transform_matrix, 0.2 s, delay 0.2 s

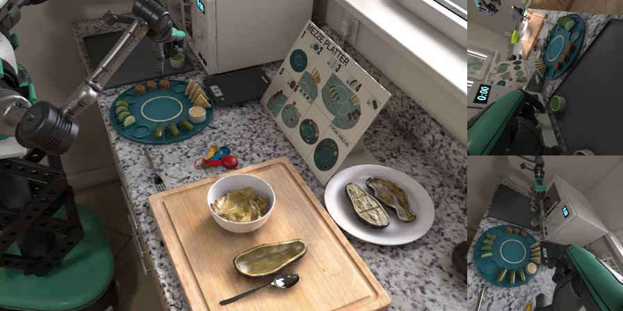R 472 -330 290, 0 0 -100, 50 87 0, 29, tips 16 16 107, 16 78 108, 6 43 75, -10 41 66, -21 39 59. L 587 213 133, 41 -1 -91, 0 100 -1, 42, tips 15 -7 124, 15 -86 126, 6 -44 75, -10 -40 66, -21 -39 60. Base. Camera 211 -1401 973, 29 68 -67, 92 -39 0
right matrix: -0.867 0.498 -0.003 0.472 0.498 0.867 -0.003 -0.330 0.001 -0.004 -1.000 0.290; gripper: 0.029; thumb: 0.016 0.016 0.107; index: 0.016 0.078 0.108; middle: 0.006 0.043 0.075; ring: -0.010 0.041 0.066; little: -0.021 0.039 0.059
left matrix: -0.911 -0.004 0.413 0.587 -0.009 1.000 -0.010 0.213 -0.413 -0.013 -0.911 0.133; gripper: 0.042; thumb: 0.015 -0.007 0.124; index: 0.015 -0.086 0.126; middle: 0.006 -0.044 0.075; ring: -0.010 -0.040 0.066; little: -0.021 -0.039 0.060
base: 0.000 0.000 0.000

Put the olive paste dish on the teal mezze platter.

right matrix: -0.867 0.498 -0.003 0.472 0.498 0.867 -0.003 -0.330 0.001 -0.005 -1.000 0.290; thumb: 0.015 0.017 0.107; middle: 0.006 0.043 0.074; ring: -0.010 0.041 0.065
left matrix: -0.908 0.035 0.418 0.587 0.029 0.999 -0.022 0.275 -0.418 -0.008 -0.908 0.116; index: 0.015 -0.087 0.126; middle: 0.006 -0.044 0.074; ring: -0.010 -0.040 0.065
